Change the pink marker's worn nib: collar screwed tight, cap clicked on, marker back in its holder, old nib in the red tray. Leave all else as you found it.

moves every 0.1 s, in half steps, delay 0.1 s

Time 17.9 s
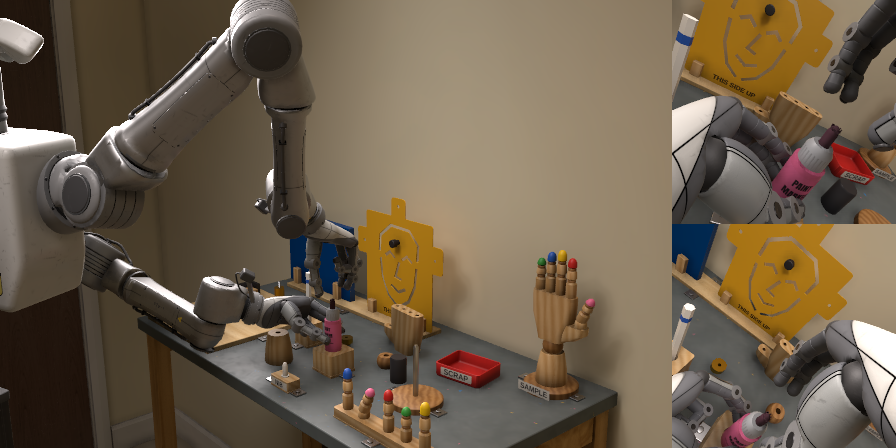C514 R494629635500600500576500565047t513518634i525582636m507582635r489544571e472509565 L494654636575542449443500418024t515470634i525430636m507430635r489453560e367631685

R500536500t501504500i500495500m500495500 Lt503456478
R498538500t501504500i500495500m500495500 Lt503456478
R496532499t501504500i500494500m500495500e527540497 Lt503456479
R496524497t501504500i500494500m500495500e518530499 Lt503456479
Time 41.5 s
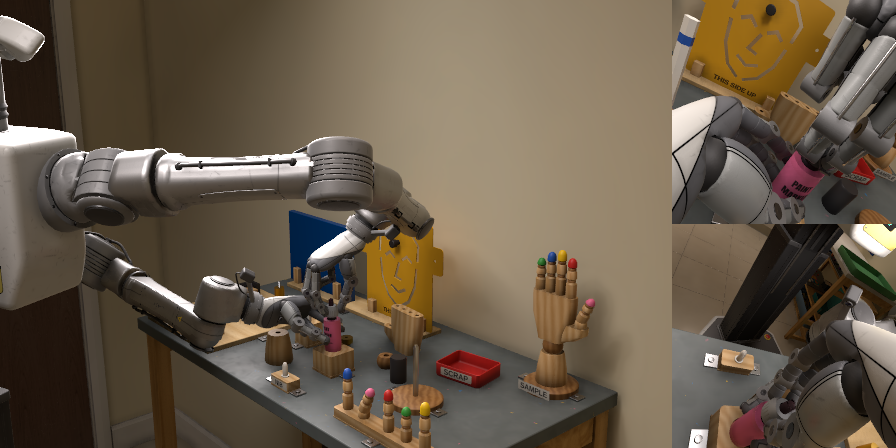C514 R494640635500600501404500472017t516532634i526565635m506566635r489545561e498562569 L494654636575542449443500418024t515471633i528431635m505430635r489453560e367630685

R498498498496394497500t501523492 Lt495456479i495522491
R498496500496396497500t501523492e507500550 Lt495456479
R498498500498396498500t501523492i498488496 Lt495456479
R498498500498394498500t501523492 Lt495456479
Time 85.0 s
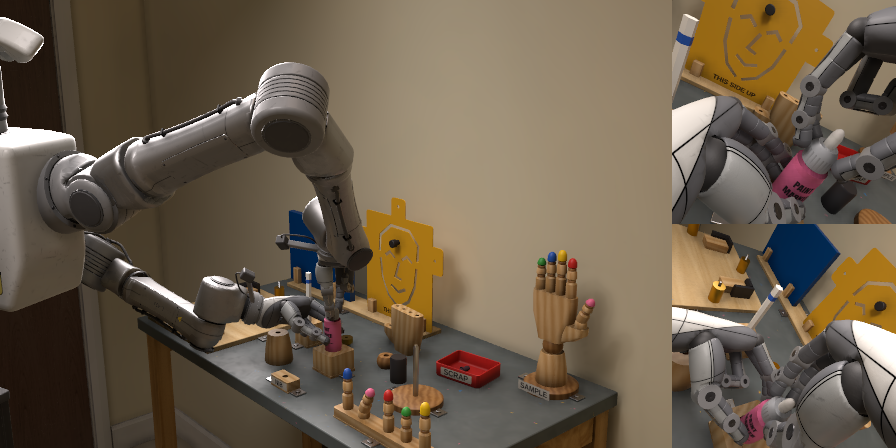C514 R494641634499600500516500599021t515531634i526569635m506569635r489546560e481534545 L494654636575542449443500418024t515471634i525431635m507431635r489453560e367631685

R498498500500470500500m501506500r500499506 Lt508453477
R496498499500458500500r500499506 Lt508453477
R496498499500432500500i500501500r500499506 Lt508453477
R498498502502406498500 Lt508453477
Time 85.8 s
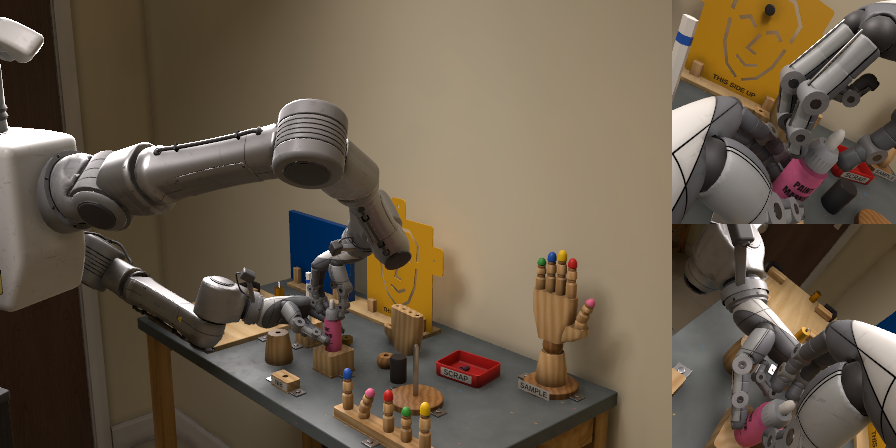C514 R494641634499600502431498572034t514525634i526575635m507576635r489544571e489548549 L494654636575543449443500418024t515471634i525431635m507431635r489453560e367630685

R498500498498390498500 Lt508453477
R500498498498392498500 Lt508453477m498522489
R498498498498392498500 Lt508453477
R498498498496392497500e522526579 Lt508453477
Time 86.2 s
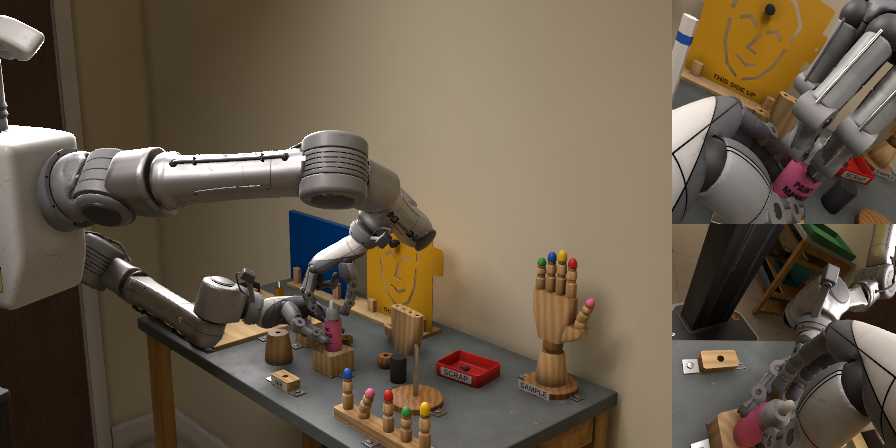C514 R494641634499600502400499501034t514525634i526575635m507576635r489544571e496559562 L494654636575542449443500418024t515471634i525431635m507431635r489453560e367630685

R498498498496390497500 Lt508453477m499521490
R498498500498390498500 Lt508453477
R498498498498392498500 Lt508453477
R498498498499392496500e504494542 Lt508453477m498522489
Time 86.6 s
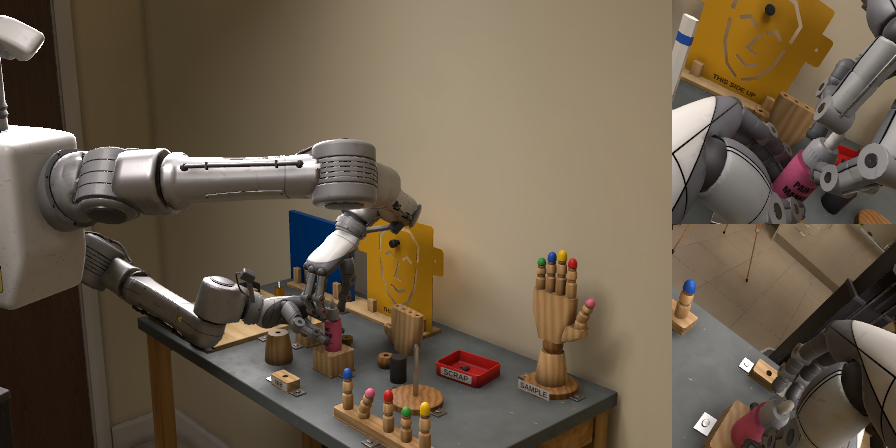C514 R494641634498600502430500429034t514525634i526575635m507576635r489544571e499563576 L494654636575542449443500418024t515471634i525431635m508431635r489453560e367630685

R498498498499392496500 Lt508453477
R498498500499390496500 Lt508453477
R500498500501392496500 Lt508453477
R500498500500392498500 Lt508453477
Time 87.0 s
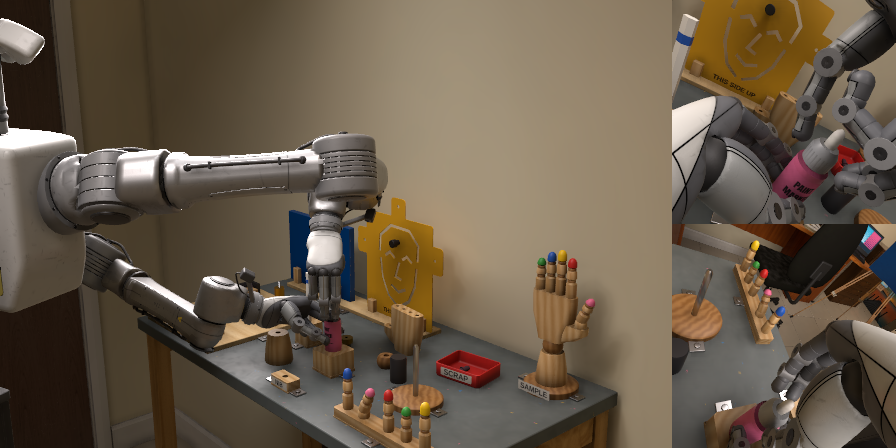C514 R494640634498600501501501400034t514525634i526575635m507576635r489544571e500561582 L494654636575542449443500418024t515471634i525431635m508431635r489453560e367631685

R500498500500392498500 Lt508453477
R498498500502390498500 Lt508453477
R498498500502390498500e487464449 Lt508453477
R498496500502392498500 Lt508453477
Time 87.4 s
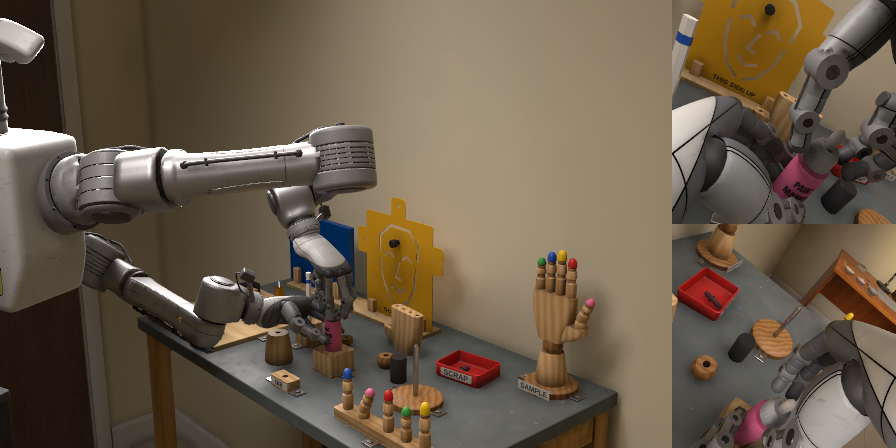C514 R495641634498600500578501438034t514525634i526575635m507576635r489544571e498555574 L494654636575542449443500418024t515471634i525431635m508431635r489453560e367631685

R496496501502392498500 Lt508453477
R496498499502392498500 Lt508453477
R498498500502390498500 Lt508453477
R498496500504396499500 Lt508453477
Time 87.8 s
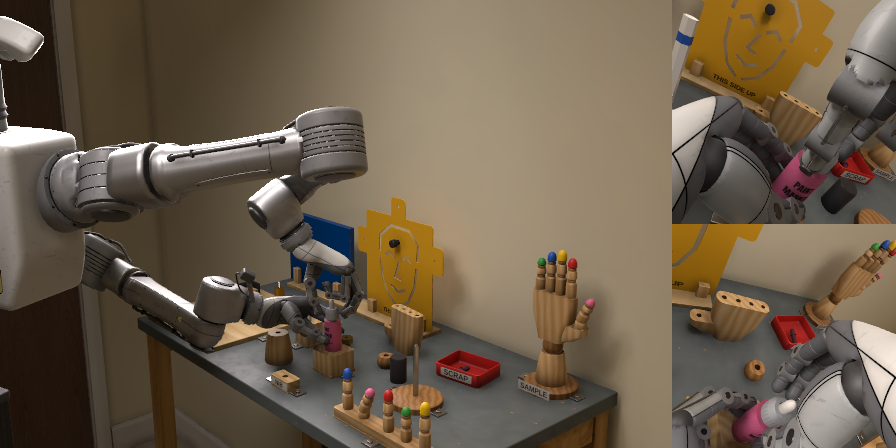C514 R495641634499600499600501502034t514525634i526575635m507576635r489544571e494548562 L494654636575542449443500418024t515471634i525431635m508431635r489453560e367630685

R496496499504412501500 Lt508453477
R496496499504436501500 Lt508453477
R498496500504466501500 Lt508453477i498522491
Lt508453477
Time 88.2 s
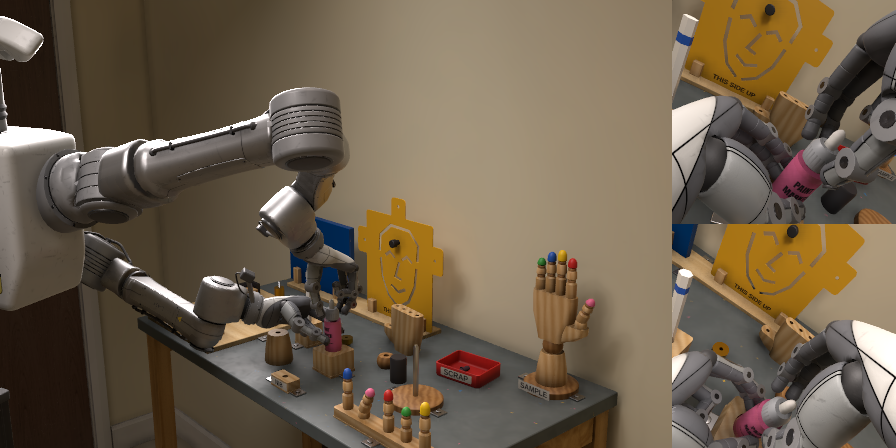C514 R495641634500600499579501562034t514525634i526575635m507576635r489544571e486541547 L494654636575542449443500418024t515471634i525431635m508431635r489453560e367630685

R498498500502498500500 Lt508453477
Lt508453477i496521492
Lt508453477
Ri500498500m500499500
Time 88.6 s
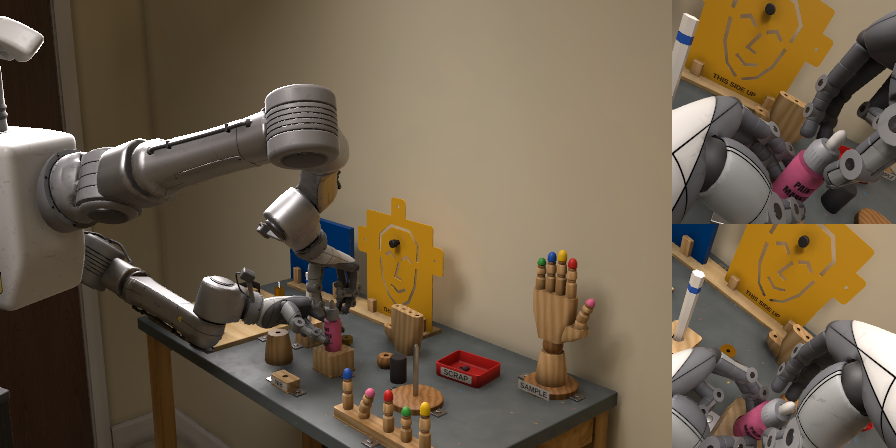C514 R495640634499600501575500566034t514525634i526575635m507576635r489544571e485540546 L494654636574543449443500418024t515471634i527431635m508431635r489453560e367630685

R496498497500502500500t500503500i500495500m500496500
hold
R496498499500502500500t500503500i500495500m500496500
R498498500500504500500t500503500i500495500m500496500
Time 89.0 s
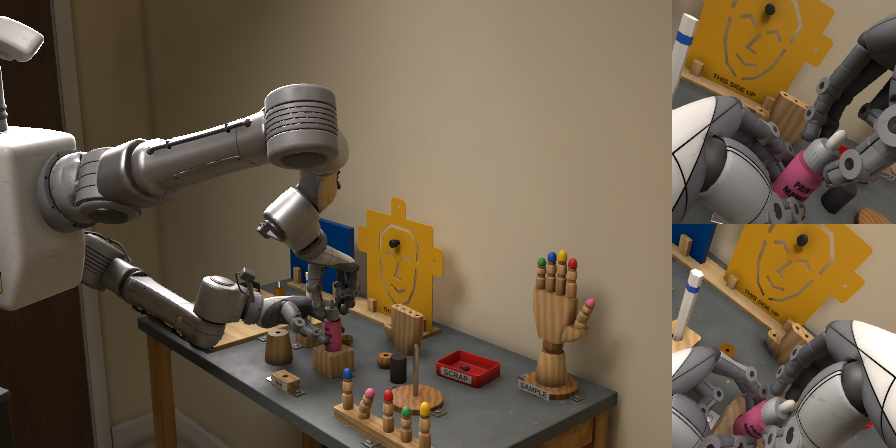C514 R495641634499600501576500565028t515528634i526571635m507572635r489544571e485540546 L494654636575543449443500418024t515471634i527431635m508431635r489453560e367630685

Ri500495500m500496500
R496498499500502500500t500503500i500495500m500496500
R496498499500502500500t500503501i500499500m500496501
R496498499500508500500t500499500m500499500
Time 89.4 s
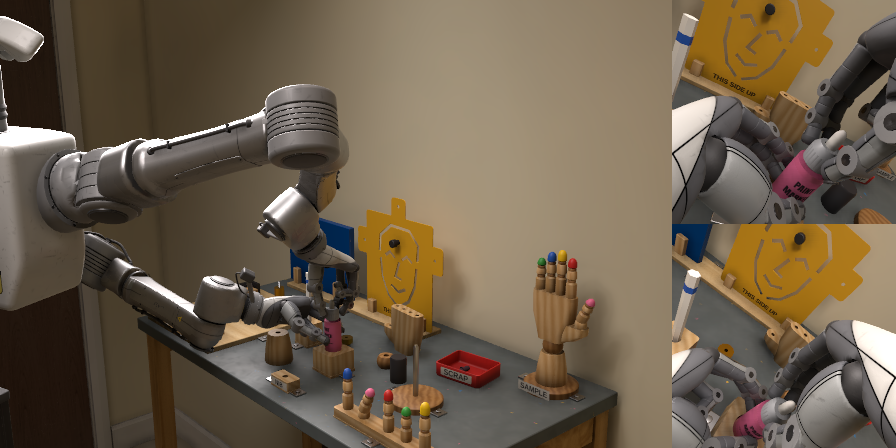C514 R495641634499600501577500563021t515530634i526567636m507568635r489544571e485540546 L494654636574542449443500418024t515471634i527431635m508431635r489453560e367630685

R496498497500528500500t500508498i499495498m500497498r500500499
R498500500500554500500t501517495i498490497m499493496r500500497
R498500500498582500500t502523493i498487496m499489495
R498500500498602500500t502521493r500500497
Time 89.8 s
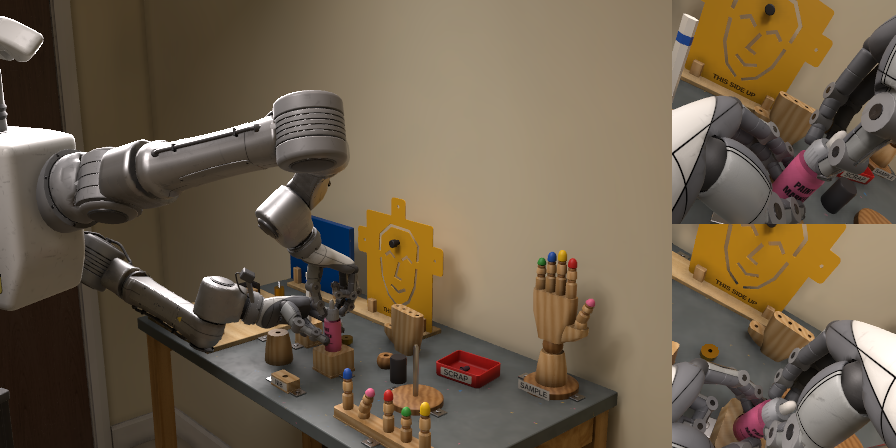C514 R495641634499600501592501540018t516532634i526565635m506567635r489544569e487542550 L494654636575543449443500418024t515471634i527431635m508431635r489453560e367630685

R496500499498612500500t502522493i498487496m500488496r500500497
R496500497498614500500t501521493r500500497e540550601
R496500497496614501500t501521493r500500497
R496498499496614501500t501521493r500501497
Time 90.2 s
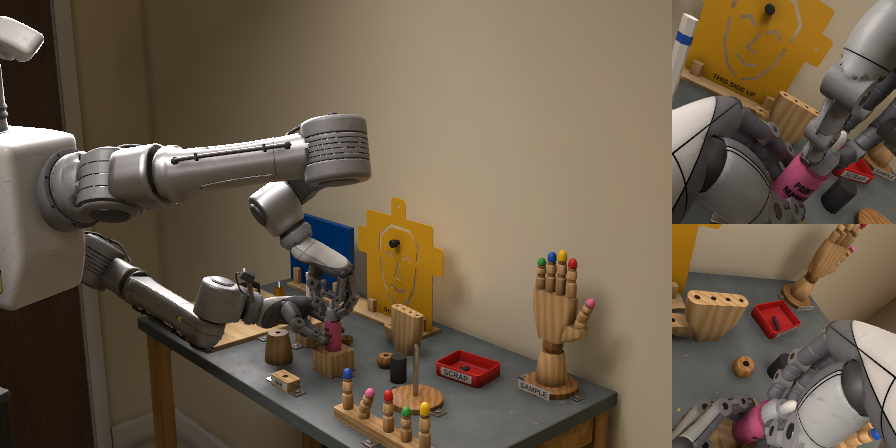C514 R495641634499600502593502462017t516532634i526565636m507567635r489544566e496552567 L494654636575543449443500418024t515471634i527431635m508431635r489453560e367630685

R496500499496614501500t501521493r500501497
R496500497498612500500t501521493r500501497
R494500497498610500500t501521493
R494500499498612502500t501521493r500501498
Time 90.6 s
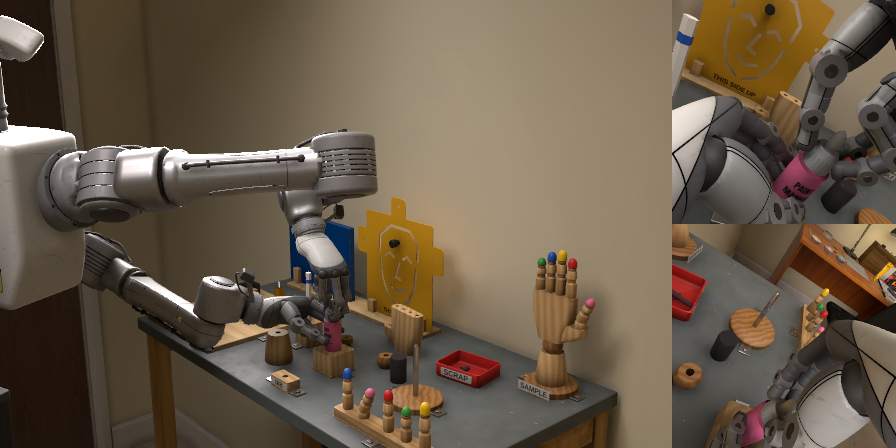C514 R495641634500600501535501406017t516532634i526565636m507566635r489545562e500560580 L494654636575543449443500418024t515471634i527431635m508431635r489453560e367630685

R496500499498612502500t501522493e502518502
R496500499500610502500t501522493r500502499
R496498497500612500500t501521493
R496500497500612502500t501522493
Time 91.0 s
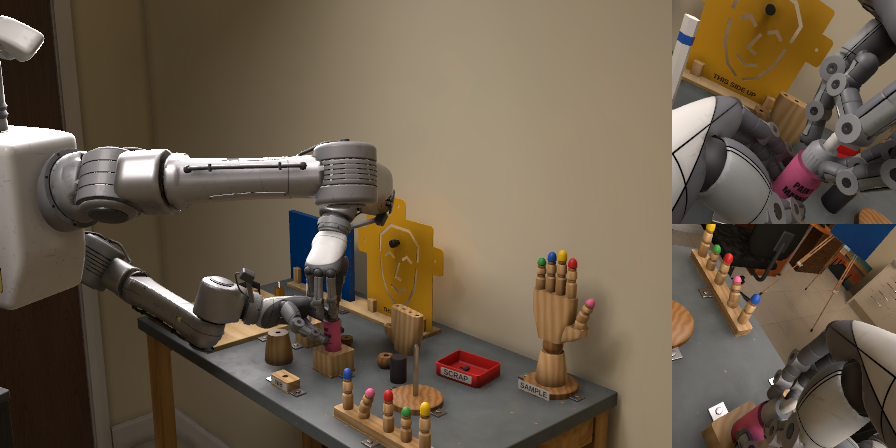C514 R494641634500600500447500415017t516532634i526565636m507566635r489547560e500565579 L493654636575542449443500418024t515471634i527431635m508431635r489453560e367630685

R496500499500612502500t501522493
R496498499500612500500t501522493
R496498499502612500500t501522493m499490495 Lt511453477
R496500499502612500500t501522493
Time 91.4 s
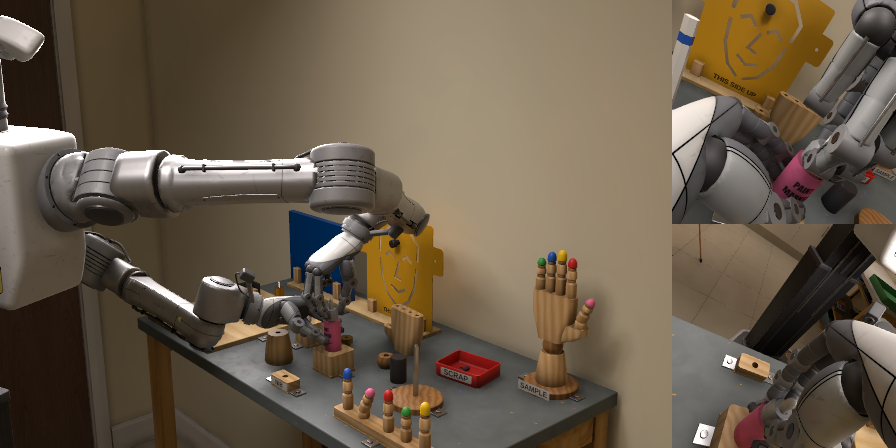C514 R494641634500600499404500471017t516532634i526564636m507566635r489547560e499564571 L494654636574542449443500418024t515471634i527431635m508431635r489453560e367630685

R498500500502612500500t501522492 Lt511453477
R498498500502612500500t501522493 Lt511453477
R498498500502612500500t501522493 Lt511453477
R498498500502612500500t501522493 Lt511453477
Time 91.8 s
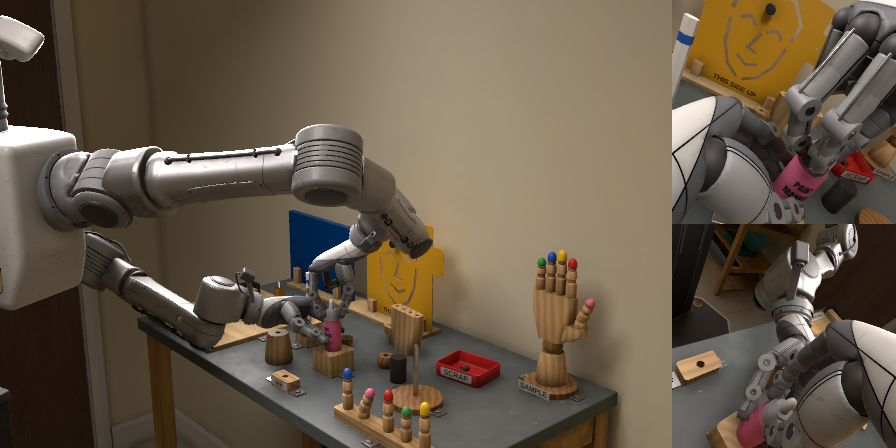C514 R494641634499600499413500549017t516532634i526564635m506566635r489547560e493555556 L494655636574542448443500418024t515471634i527431635m508431635r489453560e367630685

R498498500502612498500t501522493 Lt511453477
R498498500502606498500t501522492 Lt512453477m497523489
R498498498500590498500t501522493 Lt512453477i496522491
R498498498500568498500t501522493 Lt512454477
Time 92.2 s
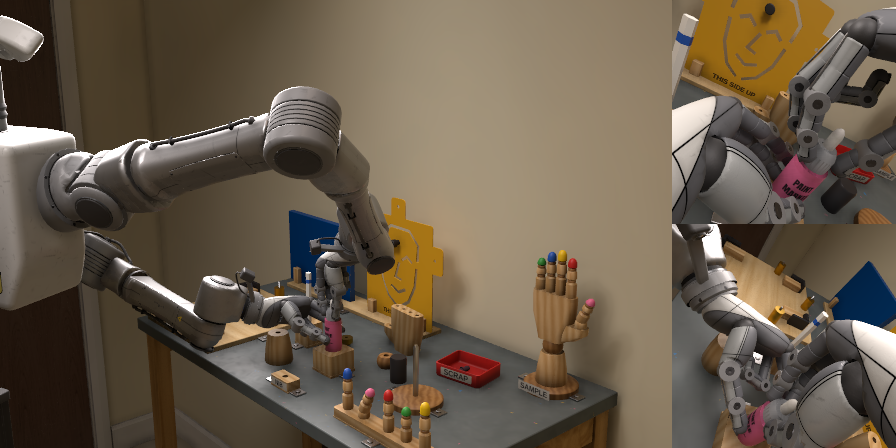C514 R494641634498600500480500598015t516533633i526561635m506568635r489547560e484539544 L494654636574542448443500418024t515470634i527430636m504430635r489453560e367630685

R498496500502536498500t500521493i498493497m500487495 Lt511454477m501520490
Rt500520493 Lt511454477i495524490m502520491
Rt500520493 Lt511454477
Rt500520493i499495498 Lt511455477m501521490
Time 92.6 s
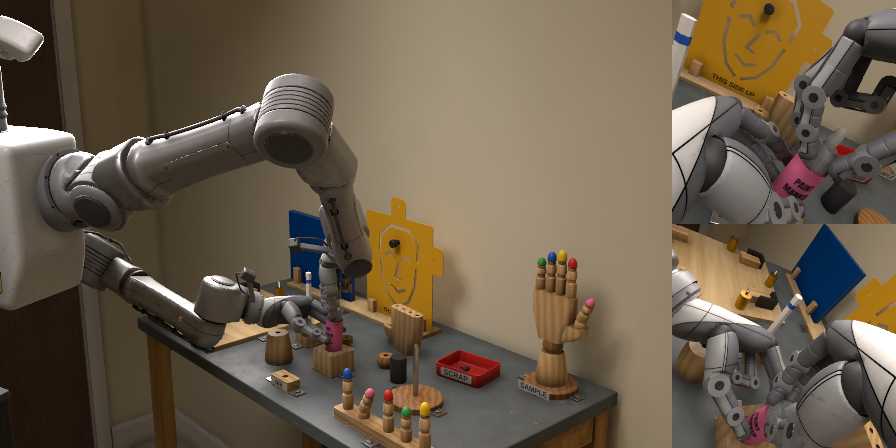C514 R494641634498600501496499600014t516534633i525559634m507569635r489547560e482537544 L494654636574543448443500418024t515470633i527430636m504430635r489453560e367630685

Rt500514496i499496499m500490496 Lt511455477m501521490
R498496500498500498500t500504499i500499500m500497499 Lt511455477
R498496498498502498500t500499500i500500499m499500500 Lt511455477
Ri500500499m499500500 Lt511455478
